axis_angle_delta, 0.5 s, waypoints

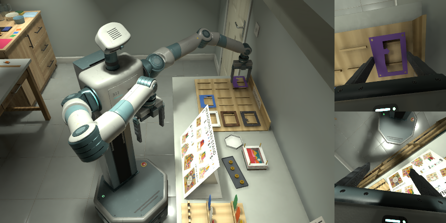R 359 -45 337, 0 0 -100, 0 100 0, 128. L 241 936 56, 0 0 -100, 71 71 0, 104. Base. Camera 1036 -586 1227, -54 52 -67, 71 71 -3

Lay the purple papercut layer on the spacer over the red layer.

right position: 0.0 0.0 0.0; rotation: 0.94 -0.35 0.03 0.1
left position: 0.7 -0.8 3.1; rotation: -0.24 -0.37 -0.90 0.1; gripper: 10.0
base: 0.0 0.0 0.0
